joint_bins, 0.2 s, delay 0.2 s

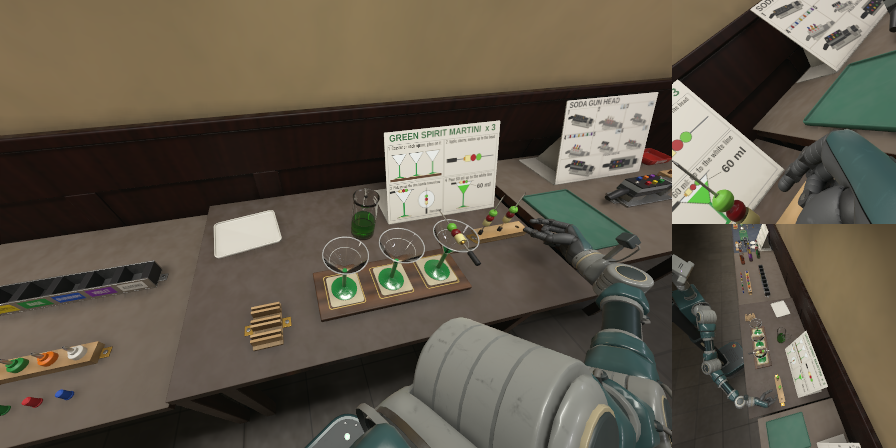R joints 142 141 -102 54 124 -47 -5, 139 -803 914, 96 7 -25, 7 -100 -1, 21, tips 15 22 124, 15 72 125, 7 43 74, -10 40 66, -21 39 59. Torso joints 696. Base. Head -38 46. Camera 112 -56 1419, 55 -42 -72, -61 -79 0

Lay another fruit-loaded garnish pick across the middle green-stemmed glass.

134 127 121 133 124 136 132 53 128 130 128 128 127 128 128 128 128 128 128 128 128 128 128 128 128 128 128 128 128
